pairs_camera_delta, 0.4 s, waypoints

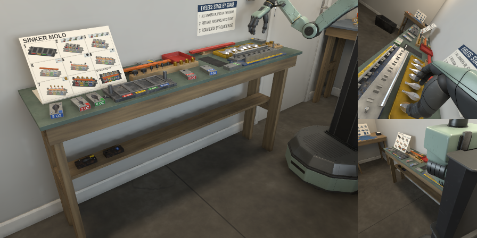R 541 -599 1937, 0 87 49, -91 20 -36, 68, tips 19 13 149, 31 100 150, 8 100 150, -13 48 80. Base. Camera 1420, -1 -87 -49

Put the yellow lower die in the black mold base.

position x=+0 y=+0 z=+1 thumb thumb_x=+0 thumb_y=+0 thumb_z=+0 index index_x=+0 index_y=+0 index_z=+0 ring ring_x=+0 ring_y=+0 ring_z=-1 | base forward=+0 left=+0 turn_left=-3.5
